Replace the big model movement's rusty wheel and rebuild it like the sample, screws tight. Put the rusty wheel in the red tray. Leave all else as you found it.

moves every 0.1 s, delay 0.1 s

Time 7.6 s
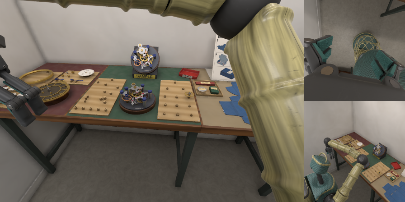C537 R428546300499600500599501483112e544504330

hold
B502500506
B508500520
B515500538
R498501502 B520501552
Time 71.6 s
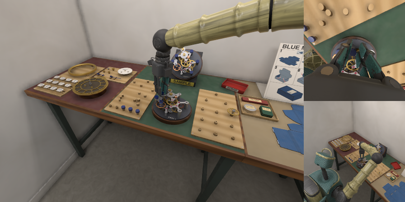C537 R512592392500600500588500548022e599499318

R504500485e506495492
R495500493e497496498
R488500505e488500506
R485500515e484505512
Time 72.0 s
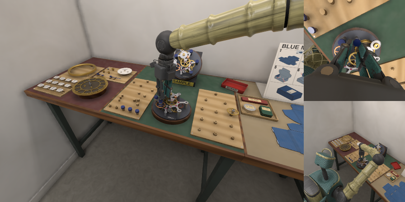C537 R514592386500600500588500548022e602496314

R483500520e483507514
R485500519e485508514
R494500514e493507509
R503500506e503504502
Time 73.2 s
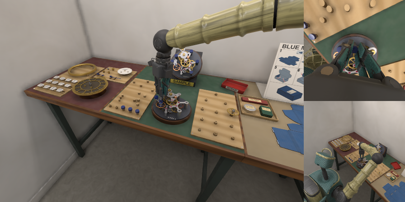C537 R512591391500600500588500548016e599498317

R499498500
R499497500
R499497500
hold
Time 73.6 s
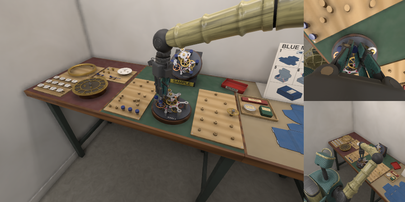C537 R512591391500600500588500548016e599497317

hold
R499492499
R496485499500498500500
R480484496500493500500e490498502
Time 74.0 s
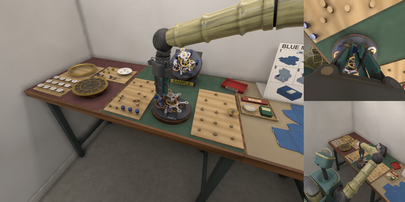C537 R511589391500600500587500549016e598496316

R462490494500487500500e480501509
R448496492500482499500e469503515
R440499489500479500500e463505517
R437500488500478500500e460507518
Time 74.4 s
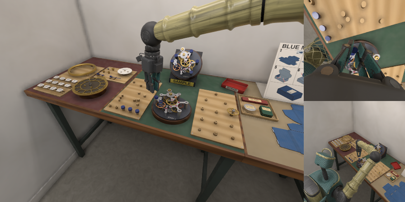C537 R494585388501600500575500566016e586497321

R437500489500478501500e459508517
R437502489500478501500e458510516
R440506489500479501500e458513516
R454519491500484501500e467515515
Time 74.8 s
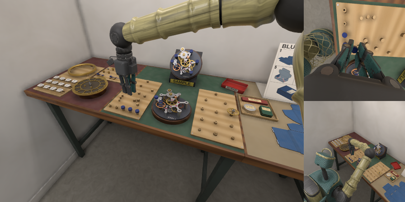C537 R470585383501600500552500585016e572500327

R470531494500489501500e477517514
R486529497e489514510
R496521499e496509506
R500510499501500500500e500504503
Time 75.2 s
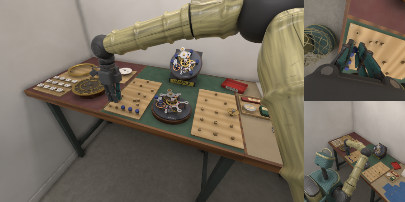C537 R455595380500600499536500593016e561507332

Re501501501
R501500500500500500500
hold
R500500500
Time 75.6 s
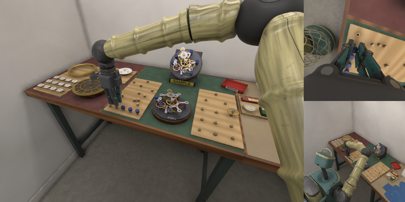C537 R455598380500600500536500593016e561508333

R500502500
R500505500
R501506500
R500506500
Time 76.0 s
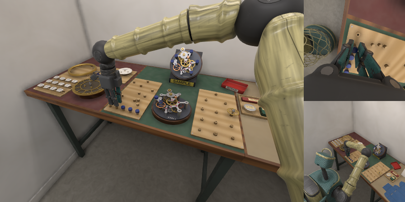C537 R455599380500600500536500593016e561508334

R500505499
R500505499
R500505500
R500505500
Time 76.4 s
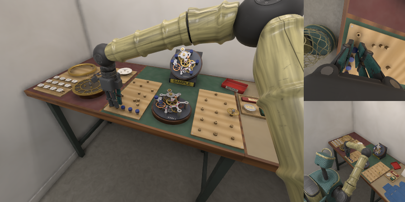C537 R455602380500600500536500593016e560509334

R500504500
hold
hold
R500501500500499500510
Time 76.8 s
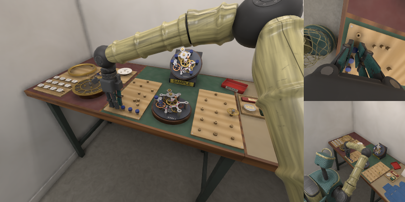C537 R455603380500600500536500593016e560509334

R500501500500499500507
R500500500500500500500
hold
R500497500
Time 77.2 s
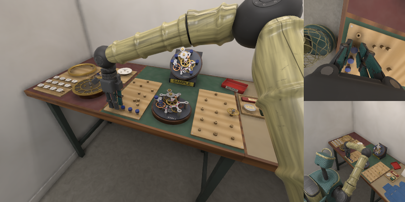C537 R455603380500600500536500593023e560509334

R500491500
R500481500
R503468499e506489492
R512463498500501500514e515486490
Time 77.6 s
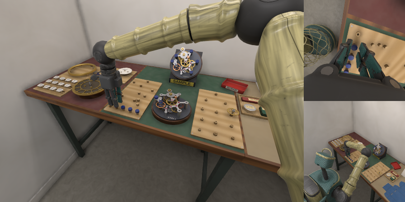C537 R456595380500600500536500593023e561506332

R534473495500504500500e532485487
R552487491500506500526e547486484
R561496490499506500500e554490482
R562499490499506500512e554492481
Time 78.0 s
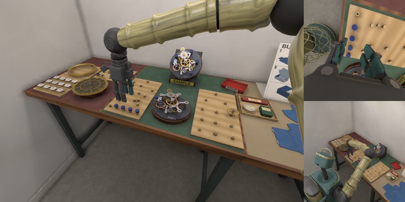C537 R475587377500600500543500590050e580500325

R561501490499506500500e553495480
R562500490500506499514e553496477
R563500490500506499500e552498475
R562500490499506499515e550500473
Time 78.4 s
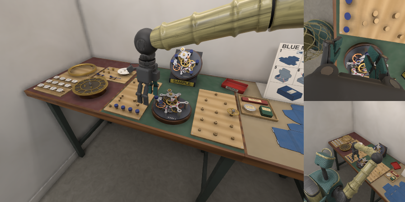C537 R499588374500600501550500587075e597498318

R561500490499506500500e549501471
R560500490499506500511e547503471
R554501491500506499500e540504473
R543504494500504499500e531506478
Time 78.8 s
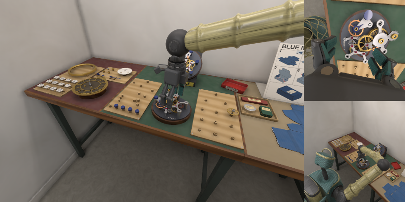C537 R528588369499600501558500581097e624500303

R524510496499502499500e517506490
R509512499e506504500
R502508500e500502502
hold
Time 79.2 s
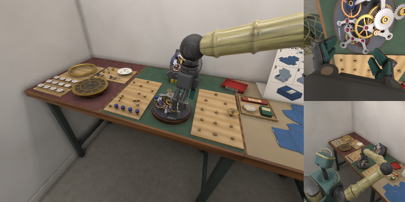C537 R535591368500600500560500580097e629502300

hold
hold
R500506501500501500500
R500511501
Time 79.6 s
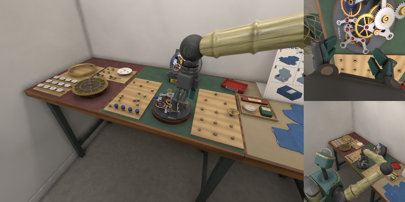C537 R535592368500600500560500580097e629502300

R500513501
R500511500500500500483
R500506500
R500502500
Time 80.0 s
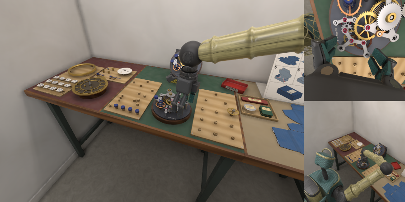C537 R535597368500600500560500580088e628503302

hold
hold
hold
R500499500
R500494500500500500490
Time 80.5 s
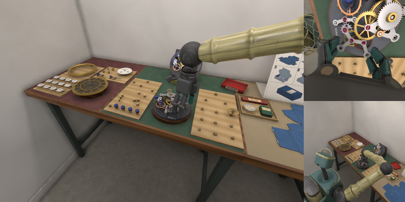C537 R535597368500600500560500580086e628503302

R498487502e500498498
R490485510e492497505
R481487520e481497515
R471492532e469499525
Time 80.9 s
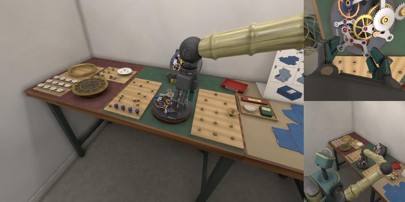C537 R533592370499600500560500580086e627502302

R464497539e461503532
R462501542501500500500e458506533
R462501543e457508532
R461500543e457510531
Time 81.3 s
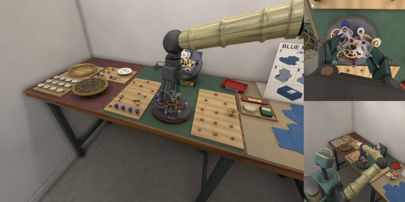C537 R519590386500600499560501580086e611503315

R461500543e456512529
R462504542e455515528
R464510539e458518526
R474520528e470518521
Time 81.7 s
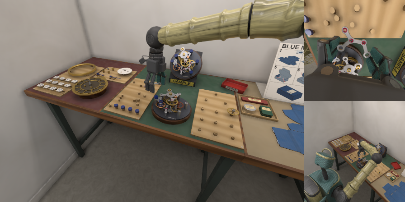C537 R503591404500600499560501580086e592508328

R486529516e483517515
R496527506e494513509
R499518501501499500500e499507505
R500509499
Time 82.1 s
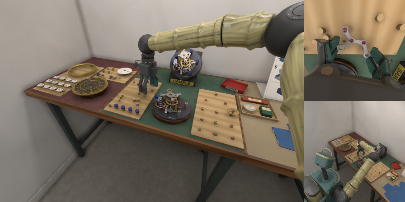C537 R495601413500600499560501580086e582516335

hold
hold
hold
hold
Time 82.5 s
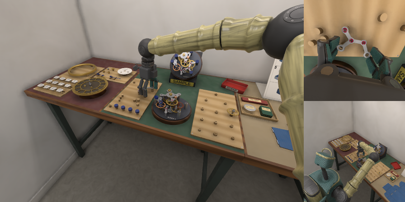C537 R495604412500600500560500580086e583517336

hold
R500501501
R499504501500501500500
R499505501
R500505500
R500504500
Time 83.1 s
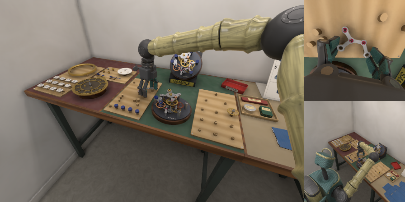C537 R495606413500600500560500580086e582517336

R500503500
R500500500
hold
hold
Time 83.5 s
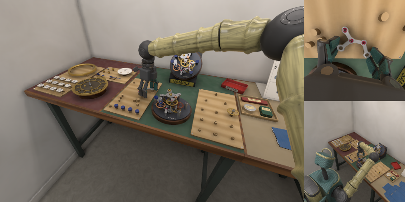C537 R495606413500600500560500580086e582518336

hold
hold
hold
R500500500500500500512
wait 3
